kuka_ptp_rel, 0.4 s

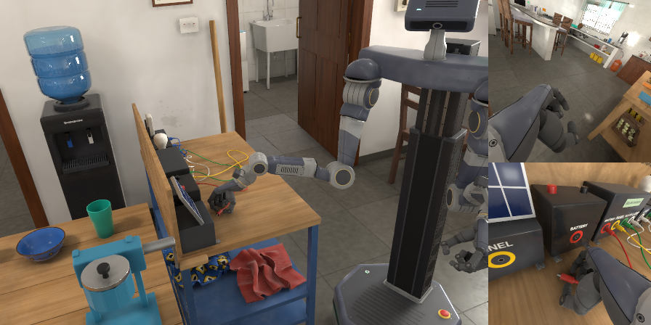R joints -1 28 41 78 -20 -55 42, 565 -462 2, 42 13 -90, 31 -95 0, 11, tips 18 28 106, 17 66 108, 7 43 74, -10 40 66, -21 39 60. L joints 42 -7 -8 127 35 -68 33, 450 270 151, 58 -58 -57, -71 -70 0, 12, tips 17 -28 107, 18 -67 107, 6 -43 74, -10 -40 66, -22 -40 59. Torso joints 564. Base. Camera 1265 475 815, -59 -66 -46, -73 69 -6

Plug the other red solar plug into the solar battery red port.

R: PTP_REL {A1 0.02, A2 -0.31, A3 0.05, A4 -0.81, A5 0.02, A6 1.01, A7 0.30}
R: GRIP(12.0)
L: GRIP(12.8)
